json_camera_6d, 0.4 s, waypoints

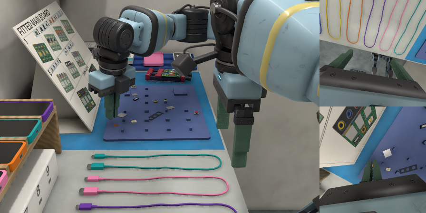R -123 17 906, -9 86 50, 67 -32 67, 4. L 114 52 573, 0 91 41, -4 -41 91, 110. Base. Camera 426, 0 -91 -41
{"right": {"position": [-0.123, 0.017, 0.906], "rotation": [-0.735, -0.397, 0.550, 0.672, -0.318, 0.669], "gripper": 0.004}, "left": {"position": [0.114, 0.052, 0.573], "rotation": [-0.999, 0.016, -0.034, -0.037, -0.413, 0.910], "gripper": 0.110}, "base": [0.000, 0.000, 0.000]}

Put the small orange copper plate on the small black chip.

{"right": {"position": [-0.125, 0.031, 0.915], "rotation": [-0.735, -0.397, 0.549, 0.672, -0.318, 0.669], "gripper": 0.007}, "left": {"position": [0.114, 0.052, 0.573], "rotation": [-0.999, 0.016, -0.034, -0.037, -0.413, 0.910], "gripper": 0.110}, "base": [0.000, 0.000, 0.000]}
